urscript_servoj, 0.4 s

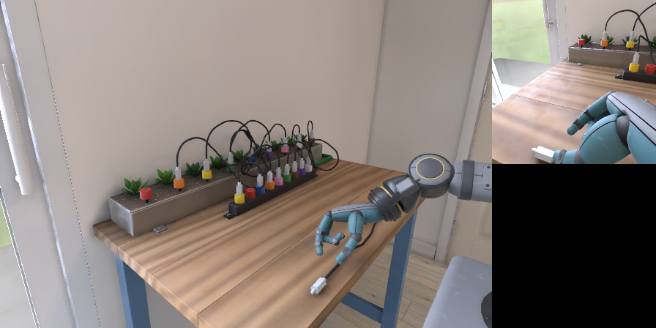R joints 128 101 74 136 -69 46 8, 338 -55 52, -3 71 -71, 100 1 -3, 13, tips 13 21 104, 13 57 105, 5 37 62. Torso joints 545. Base. Camera 144 366 354, 65 -70 -30, -73 -68 -1
servoj([2.2404, 1.7654, 1.2833, 2.3740, -1.2072, 0.8004, 0.1353])
rq_move(213)
set_thumb([0.013, 0.021, 0.104])
set_index([0.013, 0.057, 0.105])
set_middle([0.005, 0.037, 0.062])
set_torso([0.545])
set_base([0.000, 0.000, 0.0000])

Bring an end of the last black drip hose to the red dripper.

servoj([2.2454, 1.7658, 1.2342, 2.3734, -1.2332, 0.7765, 0.1149])
rq_move(212)
set_middle([0.005, 0.037, 0.063])
set_base([0.000, 0.000, -0.0001])
